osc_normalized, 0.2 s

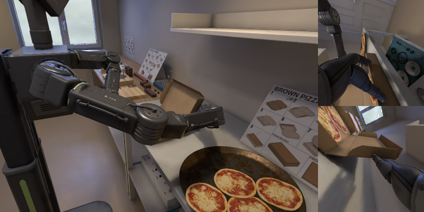R 679 -194 946, 49 28 -83, 14 91 39, 24, tips 47 87 63, 22 118 85, 4 129 85, -15 122 81, -34 104 70. L 388 -29 907, 63 -6 -77, -5 99 -11, 81, tips 13 11 103, 20 -89 104, 2 -91 105, -8 -34 55, -18 -32 50. Base. Camera 131 -833 1380, 38 83 -40, 91 -42 0

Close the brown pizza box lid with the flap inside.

[-0.174, 0.022, 0.098, 0.002, 0.100, 0.142, 0.42, 0.000, 0.000, 0.000, 0.000, 0.000, 0.000, 0.000, 0.000, 0.000, 0.000, 0.000, 0.000, 0.000, 0.000, 0.000, 0.000, 0.000, 0.000, 0.000, 0.000, 0.000, -1.00, 0.000, 0.000, 0.000, 0.000, 0.000, 0.000, 0.009, 0.009, -0.003, 0.000, 0.000, 0.000, 0.000, 0.000, 0.000, 0.000, 0.000, 0.000]
